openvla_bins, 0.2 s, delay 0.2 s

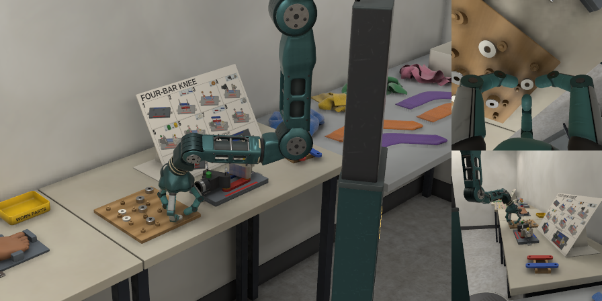R -133 184 2045, 2 91 42, 74 28 -62, 33, tips 0 -25 137, 21 12 137, -21 12 137. Base. Camera 1052, -1 -91 -42

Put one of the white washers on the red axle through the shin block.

128 130 129 128 128 128 57 128 128 128 128 128 128 128 128 128 128 128 128
